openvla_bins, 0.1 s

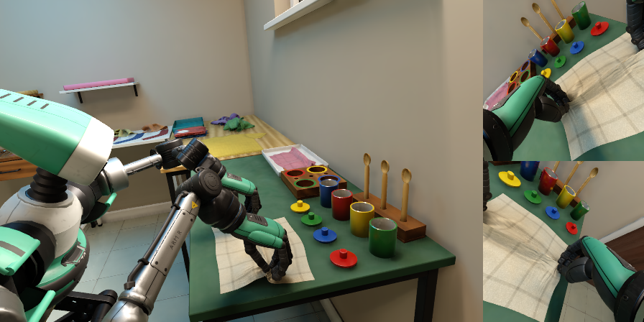R 52 209 565, 12 94 32, 98 -17 12, 0, tips 16 43 122, 20 57 125, 4 57 125, -13 54 121, -28 56 110. L 12 153 748, 13 94 32, -98 17 -11, 0, tips 16 -43 122, 21 -56 125, 4 -54 123, -13 -52 122, -28 -54 109. Base. Camera 1189, -11 -94 -31

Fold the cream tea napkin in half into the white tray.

126 118 125 128 128 128 0 128 128 128 128 128 128 128 128 128 128 127 128 128 128 128 127 119 125 128 128 128 0 128 129 129 128 128 128 128 128 128 128 128 128 128 128 128 128 128 128
